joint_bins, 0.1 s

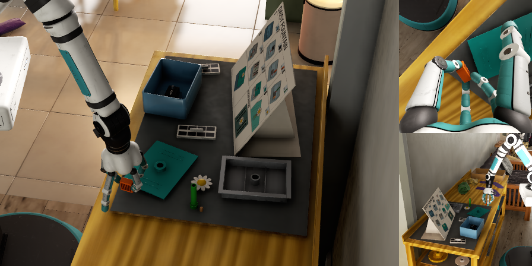R joints 28 32 125 23 26 -33, 448 -157 75, 7 15 -99, 96 -29 3, 30, tips 0 -25 147, 96 -31 142, 11 15 145, -15 21 147, -94 -31 142. Torso joints 693. Base. Camera 587 -1390 1338, 3 75 -67, 100 -4 0

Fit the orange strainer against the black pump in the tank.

123 123 130 121 129 111 25 128 128 128 128 128 128 128 128 128 128 128 128 129 128 129 128 128 128 128
